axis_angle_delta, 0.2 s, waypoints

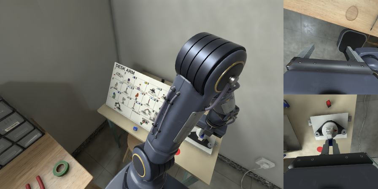R -78 -468 110, 0 -1 -100, -100 1 0, 11. L 190 473 232, 0 -1 -100, 17 -99 1, 110. Base. Camera 14 -62 716, 38 -56 -74, -83 -56 0

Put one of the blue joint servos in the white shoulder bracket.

right position: 0.1 0.2 -0.7; rotation: 0.82 0.01 0.57 0.7; gripper: 0.0
left position: 0.0 -0.2 0.1; rotation: 1.00 0.00 -0.07 0.2
base: 0.0 0.0 0.0
